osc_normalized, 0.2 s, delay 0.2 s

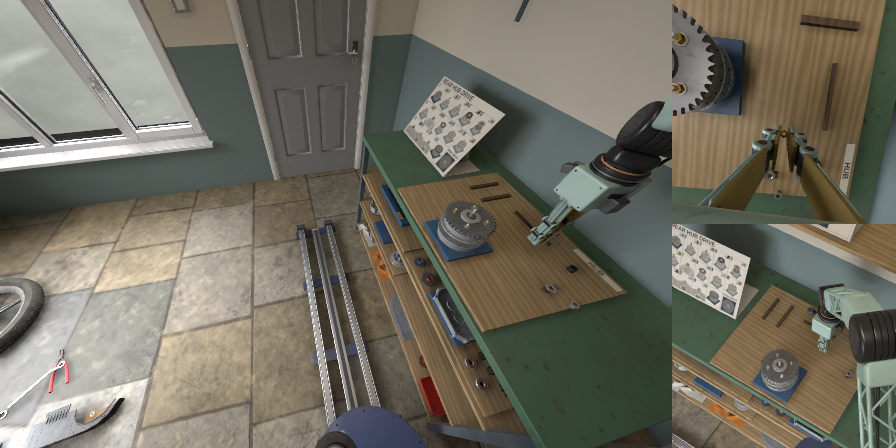R 767 234 97, 2 -1 -100, 90 -43 2, 12. Camera 25 272 647, 38 52 -77, 81 -59 0

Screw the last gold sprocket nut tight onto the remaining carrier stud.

[-0.188, 0.155, 0.119, 0.002, 0.001, 0.452, 0.90]
